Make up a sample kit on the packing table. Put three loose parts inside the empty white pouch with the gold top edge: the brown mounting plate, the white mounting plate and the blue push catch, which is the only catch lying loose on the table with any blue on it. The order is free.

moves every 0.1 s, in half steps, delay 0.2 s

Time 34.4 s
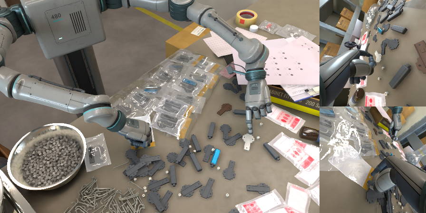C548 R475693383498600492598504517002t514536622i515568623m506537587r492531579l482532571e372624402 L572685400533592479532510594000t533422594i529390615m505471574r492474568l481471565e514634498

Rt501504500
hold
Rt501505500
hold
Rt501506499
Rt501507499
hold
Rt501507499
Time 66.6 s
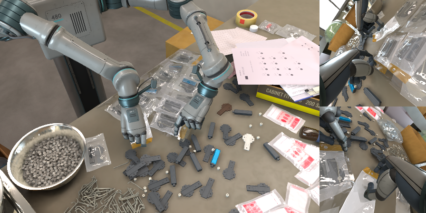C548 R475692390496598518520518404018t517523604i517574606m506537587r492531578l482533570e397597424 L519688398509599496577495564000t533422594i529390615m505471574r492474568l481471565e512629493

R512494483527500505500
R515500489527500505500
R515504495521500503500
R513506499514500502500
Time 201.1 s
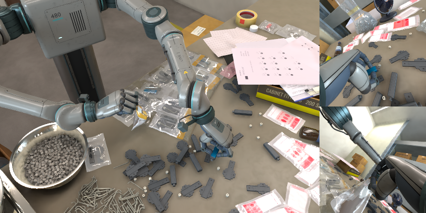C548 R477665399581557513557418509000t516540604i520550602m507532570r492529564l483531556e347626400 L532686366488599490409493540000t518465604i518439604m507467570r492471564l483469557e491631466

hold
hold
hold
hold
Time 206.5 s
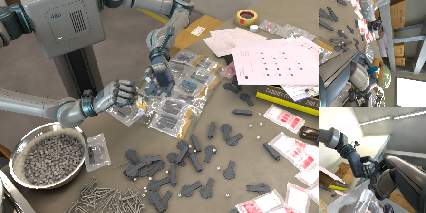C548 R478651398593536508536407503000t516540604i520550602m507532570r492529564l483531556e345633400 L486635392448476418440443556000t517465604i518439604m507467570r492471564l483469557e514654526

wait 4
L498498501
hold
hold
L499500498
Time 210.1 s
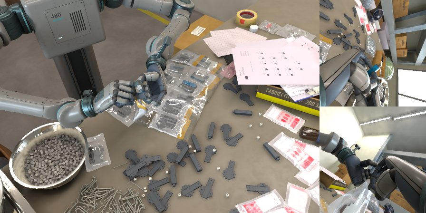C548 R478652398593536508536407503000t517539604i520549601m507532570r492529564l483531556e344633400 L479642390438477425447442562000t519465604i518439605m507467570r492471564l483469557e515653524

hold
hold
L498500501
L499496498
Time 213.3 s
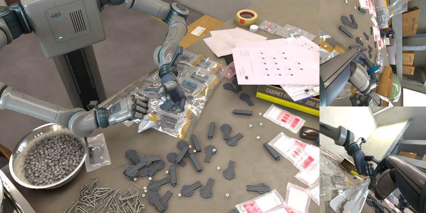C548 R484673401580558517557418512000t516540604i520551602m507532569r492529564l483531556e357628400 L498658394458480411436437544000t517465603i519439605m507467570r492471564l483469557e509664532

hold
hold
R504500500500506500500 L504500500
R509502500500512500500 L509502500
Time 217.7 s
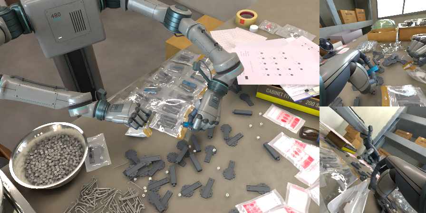C548 R483680392562578488577437486000t516540604i521551602m507532570r492529564l483531556e355622400 L513674385449586492511516598000t517465603i519439605m507467570r492471564l483469557e510644492

R520532486502510508500t502508496 L476528496499522470500
R516526486501510506500t502507496 L479528497499516478500
R508520490501508506500 L479526497499510489500
R503512492502506504500 L484522499500504496500
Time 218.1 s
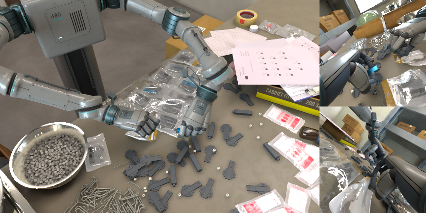C548 R487687389556582485579442479000t516540604i521551602m507532570r492529564l483531556e365619401 L509680384473596499534511593000t517465603i519439605m507467570r492471564l483469557e508644488

L487518500
R500502500 L489516501
L493510499
L497506499
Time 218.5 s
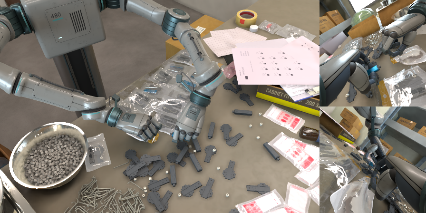C548 R488689387553583484579444476000t516540604i521551602m507532570r492529564l483531556e369618402 L505685384476597500538509592000t517465603i519439605m507467570r492471564l483469557e508646488

hold
hold
hold
hold
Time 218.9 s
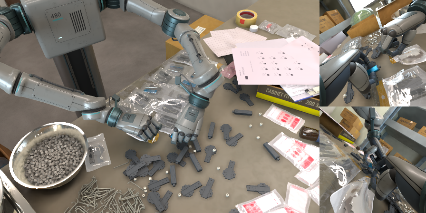C548 R488689387553583484579444476000t516540604i521551602m507532570r492529564l483531556e369618402 L505686384476597500537510592000t517465603i519439605m507467570r492471564l483469557e508646489

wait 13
Lt502490495
hold
hold
hold
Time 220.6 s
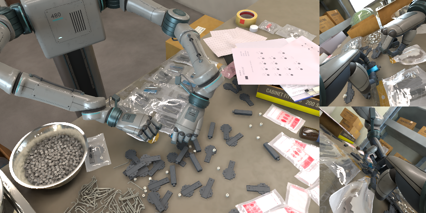C548 R488689387553583484579444476000t516540604i521551602m507532570r492529564l483531556e369618402 L505686384476597499537510592000t517465604i519439605m507467570r492471564l483469557e508646489

hold
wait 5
R494490501498500496500
R488480503496500491500
R483472506496498486500
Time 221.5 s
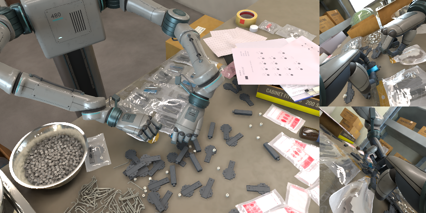C548 R488689387554583484579444476000t516540604i521551602m507532570r492529564l483531556e369618402 L505686384476597499537510592000t517465604i519439605m507467570r492471564l483469557e508646489

R481470507497496484500
R478472506496498482500
R477472506493498481500t502508496i501493496
R476472509493496481500t502510495i501492495e450536496
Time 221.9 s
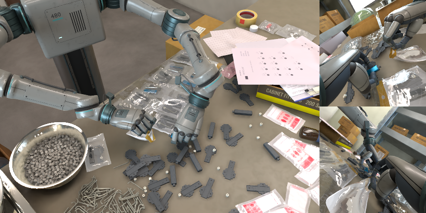C548 R484682388562576482573435479000t516540604i521551602m507532570r492529564l483531556e362621400 L505686384476597499537510592000t517465604i519439605m507467570r492471564l483469557e508646489

R476474509495496480500t503511494i502491494
R477478508496496482500t503512492i502490492
R483482506498496486500t503513491
R490490502498498492500t503512492 L500500500
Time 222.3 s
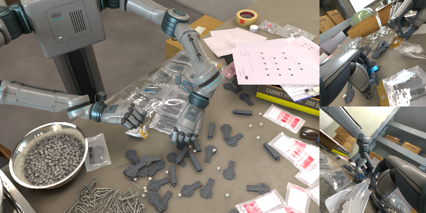C548 R479676390573566481564425483000t516540604i520550602m507532570r492529564l483531556e351627400 L505686384476597499537510592000t517465604i519439605m507467570r492471564l483469557e508646489

Rt502508495i501494495m500500499
Rt502507496i501495496
hold
hold
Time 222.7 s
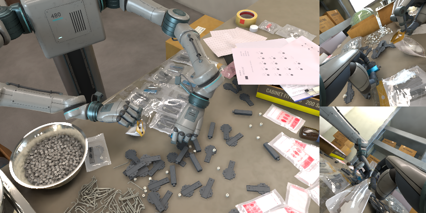C548 R478674391576562481560421485000t516540604i521550602m507532570r492529564l483531556e347630400 L505686384476597500537510592000t517465604i519439605m507467570r492471564l483469557e508646489

hold
hold
hold
hold
hold
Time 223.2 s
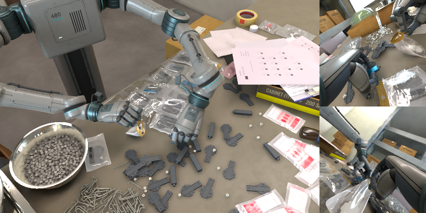C548 R478674391576562481560421485000t516540604i520551602m507532569r492529564l483531556e347630400 L505686384476597499537510592000t517465604i519439605m507467570r492471564l483469557e508646489

hold
hold
hold
hold
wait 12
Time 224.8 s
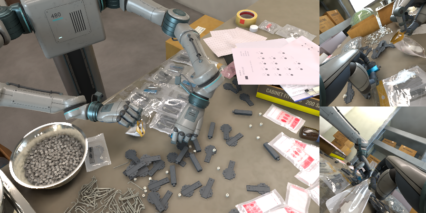C548 R478674391576562481560421485000t516540604i520551602m507532569r492529564l483531556e347630400 L505686384476597499537510592000t517465604i519439605m507467570r492471564l483469557e508646489

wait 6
L490502502
L476506505501500502500
L464510508
L456512509500500504500
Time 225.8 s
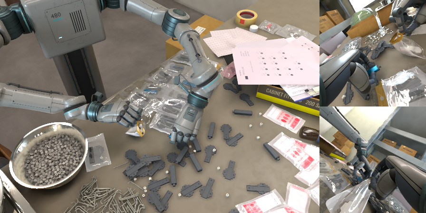C548 R478674391576562481560421485000t516540604i520551602m507532569r492529564l483531556e347630400 L503686384476597500538510592000t517465604i519439605m507467570r492471564l483469557e508646489

L452514511e505516520
L450514512502500504500e503516516
L452514511502500504500
L454518510502500504500
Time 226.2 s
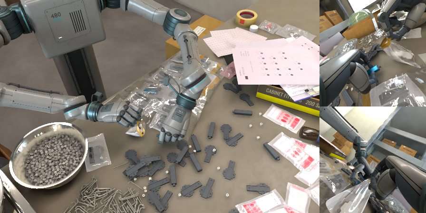C548 R478674391576562481560421485000t516540604i520551602m507532569r492529564l483531556e347630400 L493689386474596500537510592000t517465604i519439605m507467570r492471564l483469557e509649493

L465520510
L479520507501500502500
L491516504
L498510501
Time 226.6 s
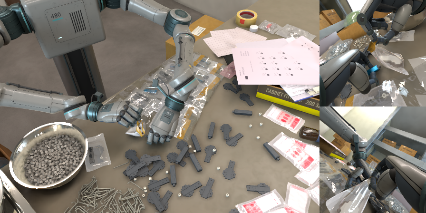C548 R478674391576562481560421485000t516540604i520551602m507532569r492529564l483531556e347630400 L484694388472596501537510592000t517465604i519439605m507467570r492471564l483469557e510651496

hold
hold
hold
hold
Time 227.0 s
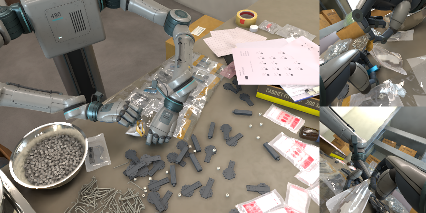C548 R478674391576562481560421485000t516540604i520551602m507532569r492529564l483531556e347630400 L484694388471596501537510592000t517465603i519439605m507467570r492471564l483469557e510651496

hold
hold
hold
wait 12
L498504501t501492496i502510494m500500502r499500500l500500502
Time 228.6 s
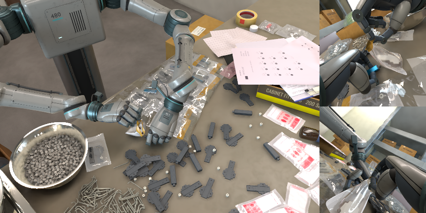C548 R478674391576562481560421485000t516540604i520551602m507532569r492529564l483531556e347630400 L484694388471596501537510592000t517465603i519439605m507467570r492471564l483469557e510651496

Lt501497498i501504497m500500503r500500504
L500502500t500503501i499497500m500500511r499498510l500500509
Lt500505502i499496500m500498509r500499508l500499512
L500500500t500506502i499496500m500498507
L502498499t500504500m500499503r500499503
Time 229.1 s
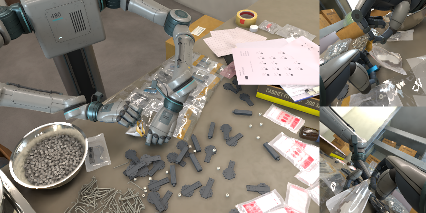C548 R478674391576562481560421485000t516540604i520551602m507532569r492529564l483531556e347630400 L484694388471596501537510592001t517467604i518436605m507467579r492470573l482469564e510651496

L509498496505498502500t500501499i500499500m500499503r500499503
L517500494511496506500m500499503l500499502
L523502492517496508500i500501500m500499503l500499502
L524502491519494507500m500499503
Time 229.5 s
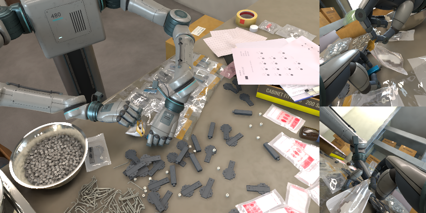C548 R478674391576562481560421485000t516540604i520551602m507532569r492529564l483531556e347630400 L485694388470595503536508593006t518471604i518434605m507466582r492469577l482468569e509651495

L524500491516494506500m499499503
L520502495513496505500
L512502497
L504502498503500501500m500499501
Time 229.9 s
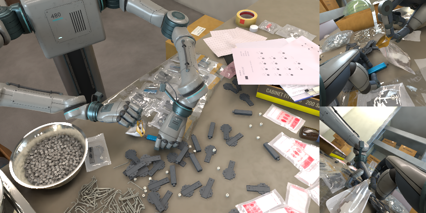C548 R478674391576562481560421485000t516540604i520551602m507532569r492529564l483531556e347630400 L490694387465593514532498595006t518470604i518435605m506465586r492469578l482468570e507649489

L500500500
hold
hold
hold
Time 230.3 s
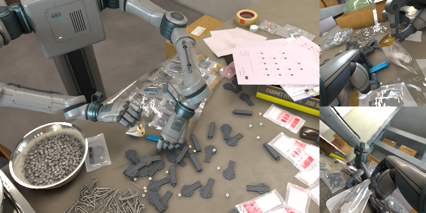C548 R478674391576562481560421485000t516540604i520551602m507532569r492529564l483531556e347630400 L491694387464592516532496595006t518470604i518435605m506464587r492469578l482468570e506648486

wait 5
Lt500495500i501505499
L498500501
hold
Lt500501500i499500500
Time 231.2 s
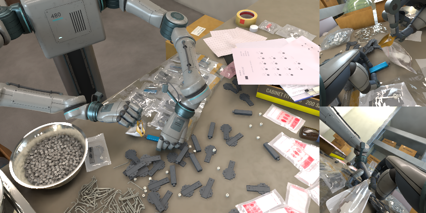C548 R478674391576562481560421485000t516540604i520551602m507532569r492529564l483531556e347630400 L491694387464592516532496595003t518468604i518437605m506464587r492469578l482468570e506648486

Lt501497498i501505498m500501498r500500498l501500499
Lt501491495i502510494m500502496r500501496l501501496
Lt501487493i503514492m500502496l502501496
Li502512493m500502496r500501496l502501496
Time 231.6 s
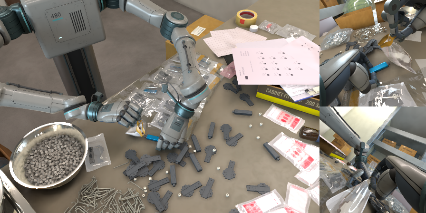C548 R478674391576562481560421485000t516540604i520551602m507532569r492529564l483531556e347630400 L490694387464592516532496595000t518467603i519439604m506464586r492469577l482468570e506648487

Lt501486493i502513493m500502496r500501496l502500496
Lm500501496r500501496l501500496
Lm500501496r500501496l501501496
Lt502486492i500513492m501501496r500501496l501501496
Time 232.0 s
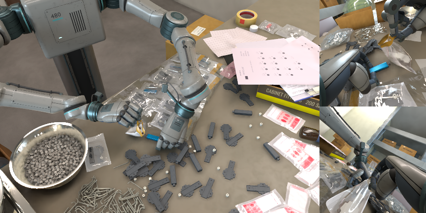C548 R478674391576562481560421485000t516540604i520551602m507532569r492529564l483531556e347630400 L490694387464592516532496595000t517466604i521440604m506467581r492470572l483469564e506648487

Lm501501496r500501496l501500496
L500498500m500501496r500501496
L500496500m500501496r500500496
L500494500m500500496l500500499
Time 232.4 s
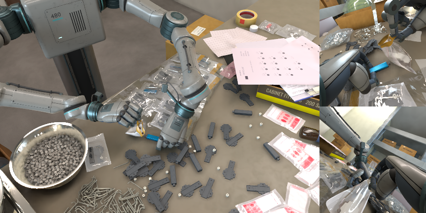C548 R478674391576562481560421485000t516540604i520551602m507532569r492529564l483531556e347630400 L490694387464592516532496595000t517465604i519440604m507468576r492472568l484470559e506648487

L500492500
L502486499t502486491m500499498r499500497e499502503
L504482498
L507480497
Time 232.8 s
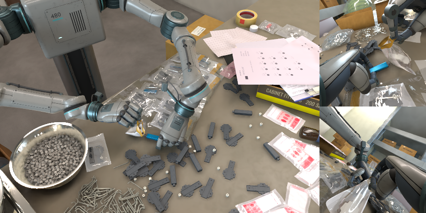C548 R478674391576562481560421485000t516540604i520551602m507532569r492529564l483531556e347630400 L491692387464592516532496595000t517465604i519440604m507468571r492472565l483469557e506648487

L511478495
L517478494
L521480493
L523482492
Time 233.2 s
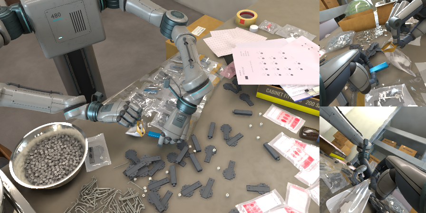C548 R478674391576562481560421485000t516540604i520551602m507532569r492529564l483531556e347630400 L492688386464592516532496595000t518465604i519440604m507467571r492472565l483469557e506646486

L519488493
L512494497
hold
hold
